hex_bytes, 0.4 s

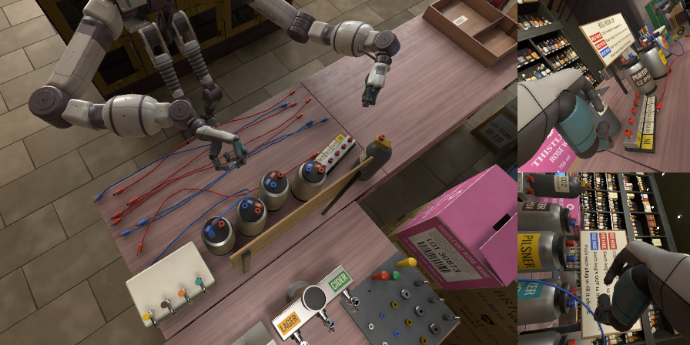R -48 895 403, 27 40 -88, 91 -39 10, 10, tips 24 36 133, 26 80 135, 9 54 92. L 491 990 760, -11 88 -45, 22 47 86, 10, tips 24 -36 133, 26 -80 135, 8 -54 93. Base. Camera 1184, 4 91 40, 100 -4 0

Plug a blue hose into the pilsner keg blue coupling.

B78ABF66D9CB9EF9F0E9D800800800800800800800800800800800800800800800E98800800800800800800800800800800800800
